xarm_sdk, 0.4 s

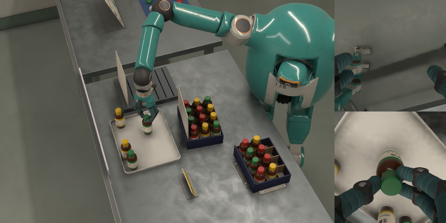R 325 -585 115, 0 -1 -100, 29 96 -1, 15, tips 0 -17 145, 12 15 146, -12 15 146. L 296 483 287, -1 0 -100, 100 9 -1, 90, tips 0 54 146, 12 -53 147, -12 -53 147. Base. Camera 1572 -209 1619, -64 -15 -75, -18 98 -4
right.set_servo_cartesian([324.9, -585.1, 114.8, -179.6, 0.0, 163.3])
right.set_gripper_position(103)
right.move_thumb(0.0, -17.3, 144.6)
right.move_index(11.5, 14.8, 146.1)
right.move_middle(-11.5, 15.3, 146.1)
left.set_servo_cartesian([296.0, 482.8, 286.9, -179.7, 0.0, 95.2])
left.set_gripper_position(607)
left.move_thumb(0.0, 54.4, 145.6)
left.move_index(11.5, -52.7, 146.9)
left.move_middle(-11.5, -52.9, 146.7)
base.move(0.0, 0.0, 0.0)

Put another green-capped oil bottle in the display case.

right.set_servo_cartesian([326.5, -558.2, 183.4, -179.6, 0.0, 163.3])
right.set_gripper_position(4)
right.move_thumb(0.0, -1.9, 138.0)
right.move_index(11.5, 2.7, 142.0)
right.move_middle(-11.5, 3.2, 140.9)
left.set_servo_cartesian([295.6, 483.0, 286.9, -179.7, 0.1, 95.2])
